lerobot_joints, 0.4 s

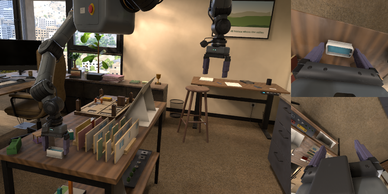R joints -34 127 9 125 -49 9 143, 367 -388 402, 0 0 -100, 0 -100 0, 94. L joints -42 0 -84 56 54 -35 81, -258 -28 32, 0 0 -100, -62 79 0, 94. Torso joints 690. Base. Camera -552 -998 544, 62 74 -25, 78 -63 5
{"right_j1.pos": -33.7, "right_j2.pos": 126.9, "right_j3.pos": 8.9, "right_j4.pos": 125.1, "right_j5.pos": -48.8, "right_j6.pos": 8.8, "right_j7.pos": 142.6, "right_grip.pos": 100, "left_j1.pos": -42.0, "left_j2.pos": 0.3, "left_j3.pos": -83.9, "left_j4.pos": 55.9, "left_j5.pos": 54.5, "left_j6.pos": -35.0, "left_j7.pos": 81.4, "left_grip.pos": 100, "t1.pos": 689.6, "forward.pos": 0.0, "left.pos": 0.0, "turn_left.pos": 0.0}

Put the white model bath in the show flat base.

{"right_j1.pos": -33.7, "right_j2.pos": 126.9, "right_j3.pos": 8.9, "right_j4.pos": 125.1, "right_j5.pos": -48.8, "right_j6.pos": 8.8, "right_j7.pos": 142.6, "right_grip.pos": 100, "left_j1.pos": -41.5, "left_j2.pos": -0.8, "left_j3.pos": -82.9, "left_j4.pos": 53.0, "left_j5.pos": 52.4, "left_j6.pos": -33.8, "left_j7.pos": 83.0, "left_grip.pos": 57, "t1.pos": 689.6, "forward.pos": 0.0, "left.pos": 0.0, "turn_left.pos": 0.0}
